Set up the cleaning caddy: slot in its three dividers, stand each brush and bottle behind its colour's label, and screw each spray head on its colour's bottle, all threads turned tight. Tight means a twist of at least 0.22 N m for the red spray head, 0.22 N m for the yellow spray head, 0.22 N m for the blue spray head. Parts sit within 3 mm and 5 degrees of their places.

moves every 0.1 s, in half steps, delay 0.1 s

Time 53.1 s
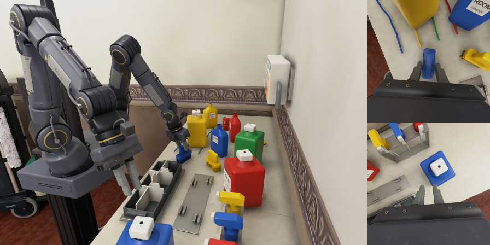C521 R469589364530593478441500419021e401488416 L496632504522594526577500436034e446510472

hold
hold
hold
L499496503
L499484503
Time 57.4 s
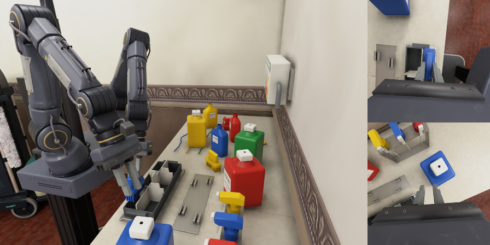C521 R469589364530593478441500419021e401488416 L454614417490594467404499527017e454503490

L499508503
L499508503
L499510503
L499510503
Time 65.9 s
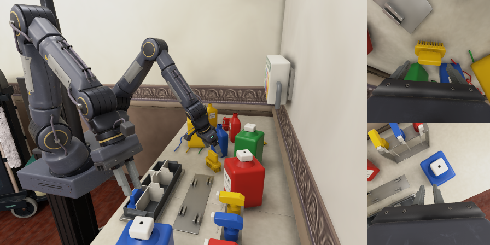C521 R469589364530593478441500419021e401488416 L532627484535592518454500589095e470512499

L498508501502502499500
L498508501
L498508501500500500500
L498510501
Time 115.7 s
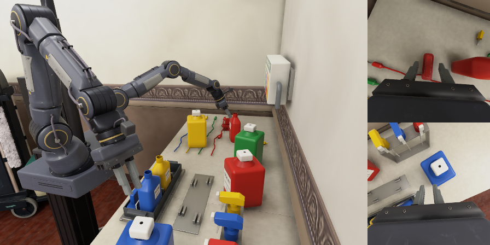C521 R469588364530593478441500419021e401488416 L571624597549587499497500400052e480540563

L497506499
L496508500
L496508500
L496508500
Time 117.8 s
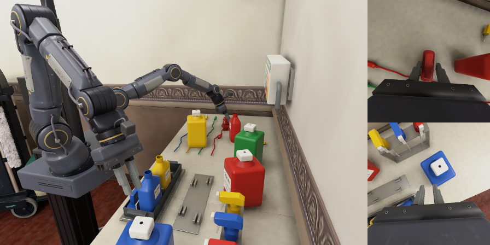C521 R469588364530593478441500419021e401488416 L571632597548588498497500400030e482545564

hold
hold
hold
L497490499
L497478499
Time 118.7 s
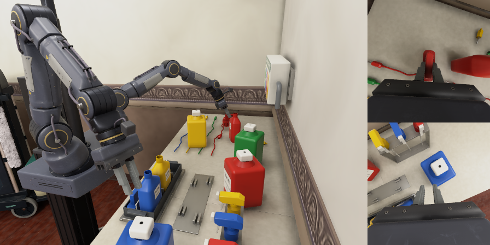C521 R469588364530593478441500419021e401488416 L570623597548588498496500400018e480540563

L461402446500512500500
L452402434500516500500
L448408428500518500500
L444414423498522501500
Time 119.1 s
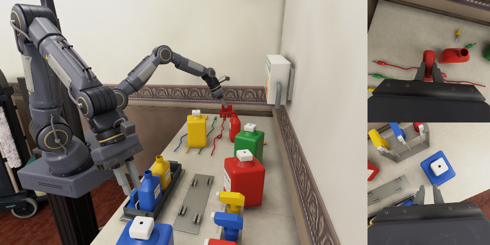C521 R469588364530593478441500419021e401488416 L562603585548587493486500401018e471521559

L442420419498524501500
L443428415500528500500
L442436413500532500500
L441446411498534501500
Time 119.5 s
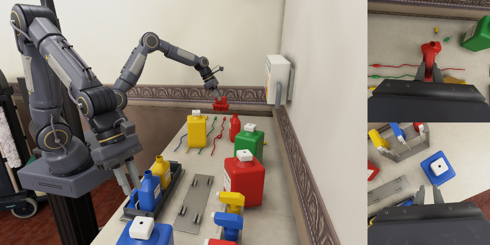C521 R469588364530593478441500419021e401488416 L550586567546587485467501405018e456505554

L439452405498536501500
L436462402500538500500
L435470400500542500500
L436478402501544502500
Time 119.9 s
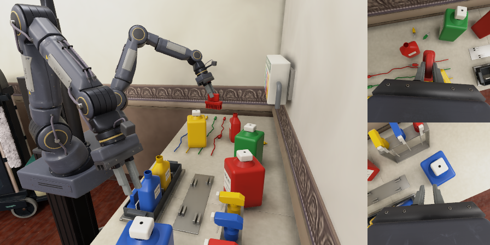C521 R469588364530593478441500419021e401488416 L537577547540587473443500418018e443497551

L437482406500544500500
L437486404498544501500
L435488405498544501500
L435488405500544500500
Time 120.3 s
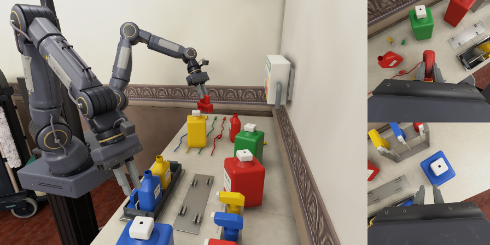C521 R469588364530593478441500419021e401488416 L525574529531587462422500437018e435494549

L432488408500544500500
L430486409500542500500
L429480411498540501500
L425474413498540501500
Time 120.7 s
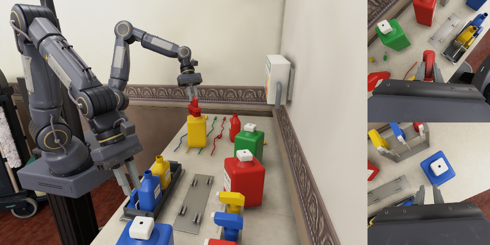C521 R469588364530593478441500419021e401488416 L511572509517588455406500466018e429492548

L423468413500538500500
L420464417500536500500
L419466419498532501500
L416474422498528501500
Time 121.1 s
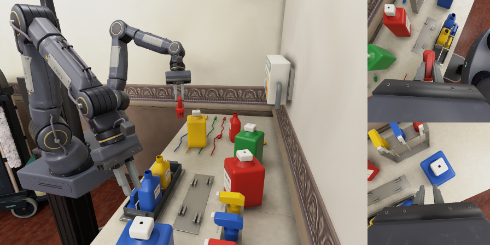C521 R469588364530593478441500419021e401488416 L493565488502588452400500497018e424491548

L417490426500526500500
L423520437500522500500
L439556450498518501500
L452588462499516503500
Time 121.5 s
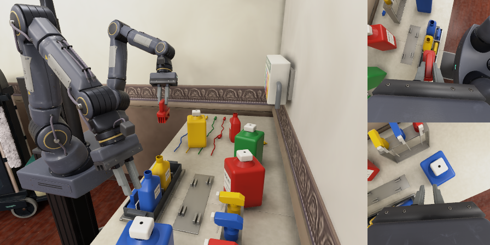C521 R469588364530593478441500419021e401488416 L476567473493588452401500515018e422491548

L463608475500514500500
L475618486500512500500
L485618493500510500500
L490616497
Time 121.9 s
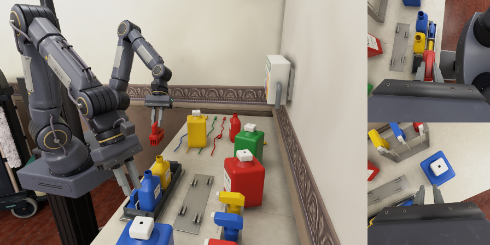C521 R469588364530593478441500419021e401488416 L469590467487587453403499525017e435492545

L494602500499502498500
L494576502
L496550501
L498528501
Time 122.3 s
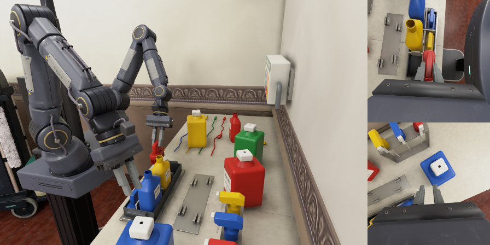C521 R469588364530593478441500419021e401488416 L468611467487587453404500527017e453498540

L498512501
L498504501
hold
hold
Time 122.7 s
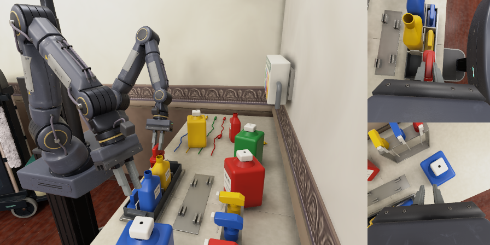C521 R469588364530593478441500419021e401488416 L468613467487587453404500527017e457500538

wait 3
L499500503
hold
L499500503
hold
hold
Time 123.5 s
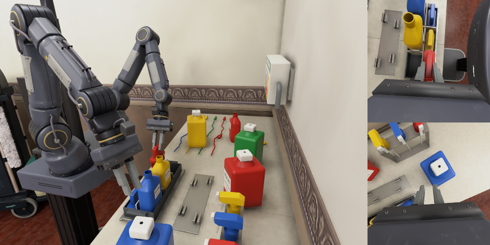C521 R469588364530593478441500419021e401488416 L468614467487587453404500527017e457500539

hold
L498502501
L498506501
L498510501501498502500
L498510501
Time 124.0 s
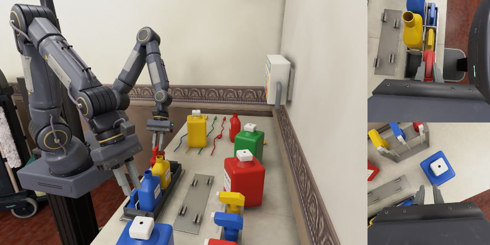C521 R469588364530593478441500419021e401488416 L468614467487587453404500527017e458501538

L498508501
L498508501
L498510501
L498510501
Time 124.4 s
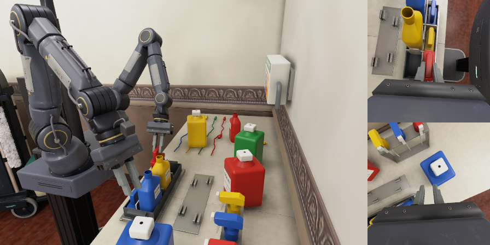C521 R469588364530593478441500419021e401488416 L468617467487587453403499526017e460502538

L498508501
L498508501
L498510501
L498510501
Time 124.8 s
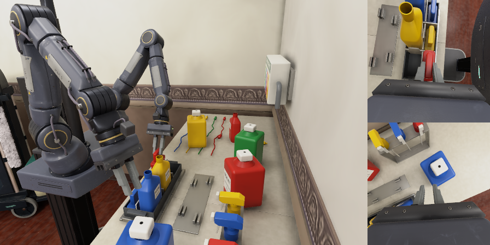C521 R469588364530593478441500419021e401488416 L468619467487587453403499526017e463504537

L498510501
L498508501
L498508501
L498510501
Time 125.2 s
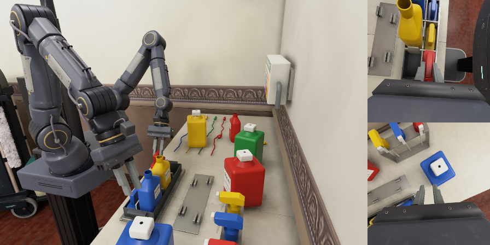C521 R469588364530593478441500419021e401488416 L468622467487587453403499526017e465505537

L498510501
L498508501
L498508501
L498510501
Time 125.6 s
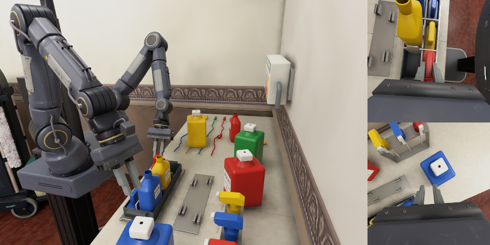C521 R469588364530593478441500419021e401488416 L468624467487587453403499526017e467507536

L498510501
L498510501
L499508503
L499508503
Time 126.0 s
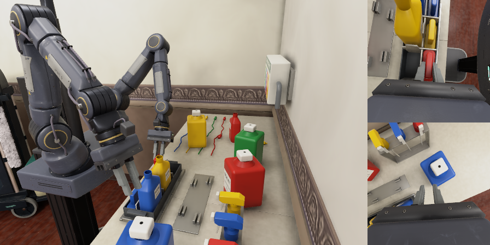C521 R469588364530593478441500419021e401488416 L468627467487587453403499526017e469509535

L498510501
L497510499
L500508500
L498508501
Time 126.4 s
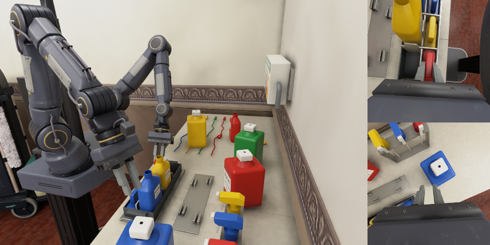C521 R469588364530593478441500419021e401488416 L468629467487587453403499526017e472511535

L498510501
L498510501
L498508501
L498504501
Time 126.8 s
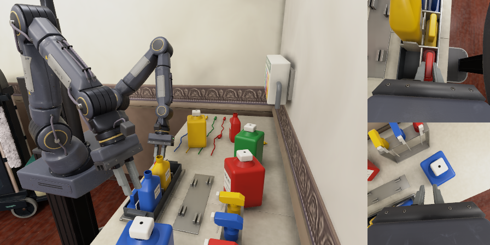C521 R469588364530593478441500419021e401488416 L468631467487587453403499526018e474513534

L498498501
hold
hold
hold
hold
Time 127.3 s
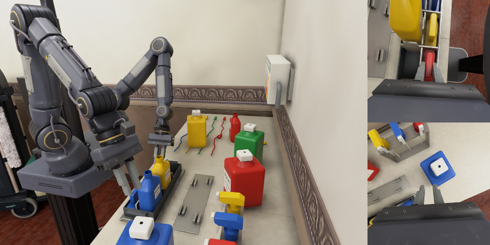C521 R469588364530593478441500419021e401488416 L468631467487587453403499526017e474513534

hold
L498500501500500500510
L498500501500500500505
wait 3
L498498501
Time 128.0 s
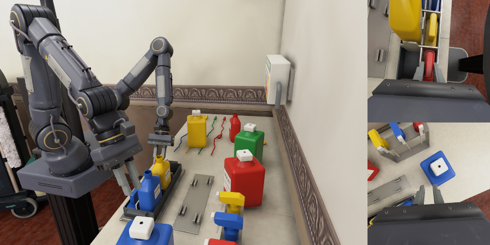C521 R469589364530593478441500419021e401488416 L468631467487587453403499526022e474513534

L498496501
L498486501
L498470501
L498444501
L500420500
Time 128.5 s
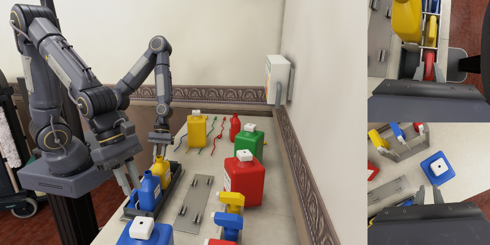C521 R469589364530593478441500419021e401488416 L468628467487587453403499526022e471510535

L502398499
L504380500499498498500
L506376500500492500500
L509376501500488500533
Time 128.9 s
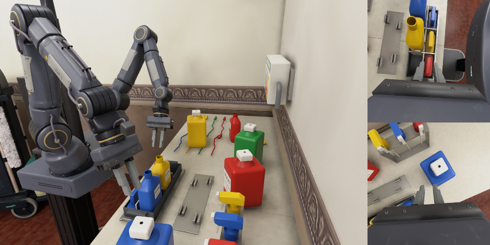C521 R469589364530593478441500419021e401488416 L469607467488587453403500525022e451498541

L517376500500486500500
L526378501500482500500
L537386503501478502500
L551394505500476500500
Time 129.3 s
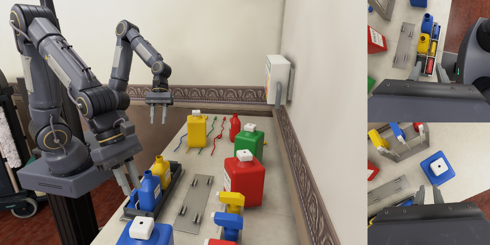C521 R469588364530593478441500419021e401488416 L473581467493588452401500514045e431492546

L565422510500474500500
L581452517500472500500
L593492526500470500500
L599522532500464500500
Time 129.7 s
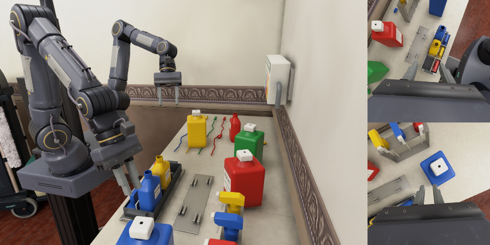C521 R469588364530593478441500419021e401488416 L484564469501588452400500497055e428491547

L596542539500460500500
L588548547499458498500
L581548558501456497500
L577548565502454499500
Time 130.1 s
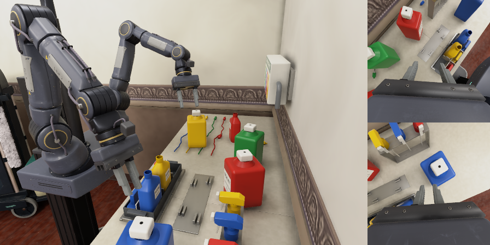C521 R469589364530593478441500419021e401488416 L505569476513588454404499470055e437493545

L573546571502452499500
L570542579502452499500
L563534583500454500500
L560532589500454500500
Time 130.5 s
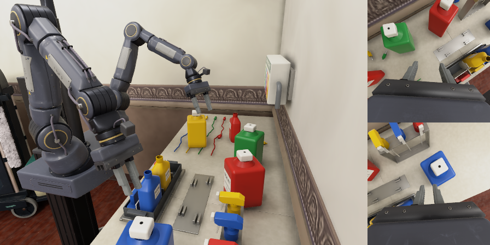C521 R469588364530593478441500419021e401488416 L522580491528588462420500440055e443495544

L558530594502456499500
L557528596502458499500
L558526600502460499500
L558524600502462499500
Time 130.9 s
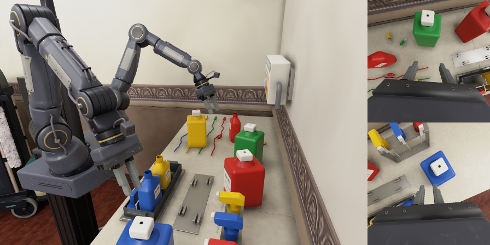C521 R469588364530593478441500419021e401488416 L537588513539589475448500415055e448497544

L561522601502466499500
L563522601499470498500
L566524599499474498500
L570524596502478499500
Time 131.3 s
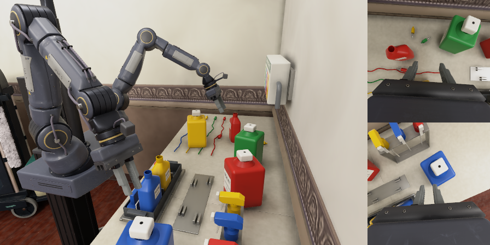C521 R469588364530593478441500419021e401488416 L549592532544589486469500405055e457502545

L572526591502482499500
L568526579500486500500
L555524563500488500500
L539522541501492497500
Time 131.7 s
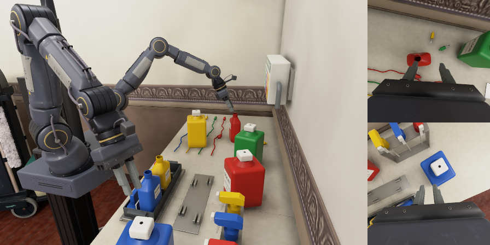C521 R469588364530593478441500419021e401488416 L567599554545589493485500401055e470514548

L520516520501496497500
L507508508
L501502502
L497500499500498500500
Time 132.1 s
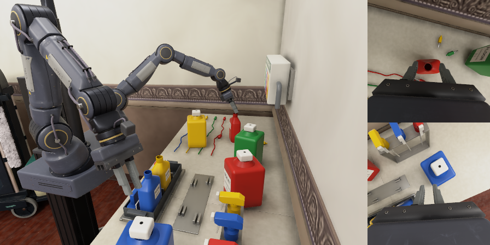C521 R469588364530593478441500419021e401487416 L573603560546589495489500401055e475520550

hold
L499498498
hold
L497498499
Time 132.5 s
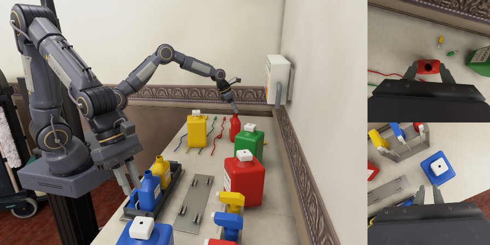C521 R469588364530593478441500419021e401488416 L573603560546589495490500401055e475520549

hold
L497502499
L497506499
L497508499
L497508499
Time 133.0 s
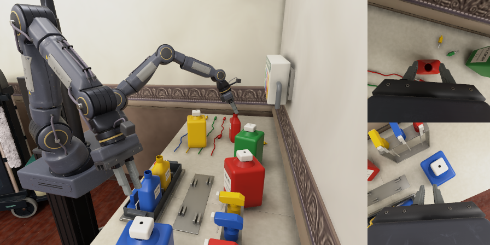C521 R469588364530593478441500419021e401488416 L573604560546589495490500401055e475520549

L497508499
L496508500499502498500
L496508500
L498506501500500500500
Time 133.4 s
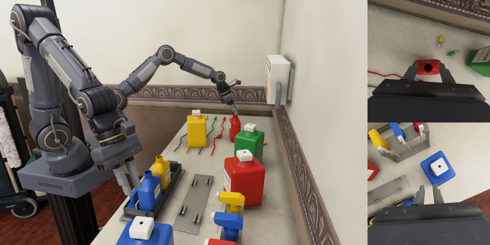C521 R469588364530593478441500419021e401488416 L573606560546589495490500401055e476521550

L500506500
L498508501
L496508500
L497508499
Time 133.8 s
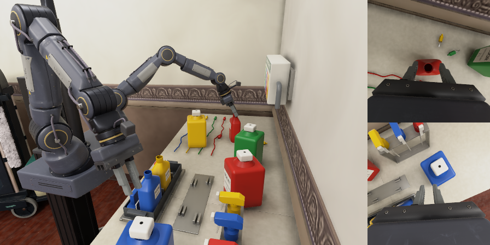C521 R469588364530593478441500419021e401488416 L573609560546589495489500401055e476522550

L497506499
L497504499
L497502499
hold
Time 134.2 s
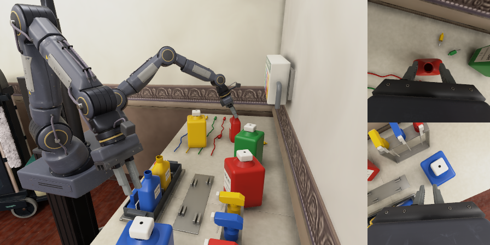C521 R469588364530593478441500419021e401488416 L573610560546589495489500401055e477523550

L498498501
hold
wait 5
L497496497
hold
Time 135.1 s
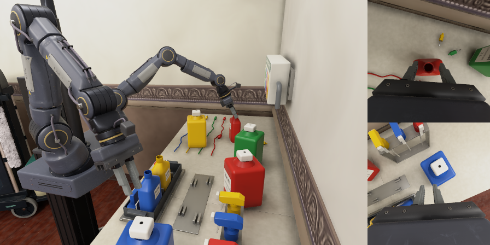C521 R469588364530593478441500419021e401488416 L573611560546589495489500401055e477523550

L497498499
hold
L498498501500500500465
hold
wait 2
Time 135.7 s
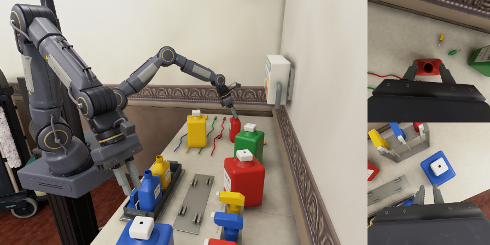C521 R469588364530593478441500419021e401488416 L573611560546589495489500401050e477523550

hold
L497498499
L497496499
L497486499
